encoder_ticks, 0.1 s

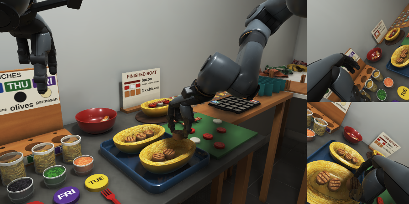R joints 52 29 -106 111 9 -90 128, 386 12 105, 2 0 -100, 97 -23 2, 18, tips 18 22 124, 25 68 125, 6 45 63, -14 42 56. L joints 68 112 -109 123 -3 4 85, 480 336 299, 16 -8 -98, -86 47 -17, 75, tips 17 -1 124, 28 -93 125, 6 -92 125, -13 -40 66. Torso joints 882. Base. Camera 16 506 392, 66 -68 -31, -72 -70 1
2637,2381,843,3315,2151,1020,3503,18,18,22,124,25,68,125,6,45,63,-14,42,56,2822,3319,805,3443,2010,2093,3013,75,17,-1,124,28,-93,125,6,-92,125,-13,-40,66,882,0,0,2048

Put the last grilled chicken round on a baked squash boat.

2635,2380,842,3310,2148,1024,3504,3,18,29,122,24,60,124,6,45,63,-13,42,56,2822,3319,805,3443,2010,2093,3013,75,17,-1,124,28,-93,125,6,-92,125,-13,-40,67,881,0,0,2048
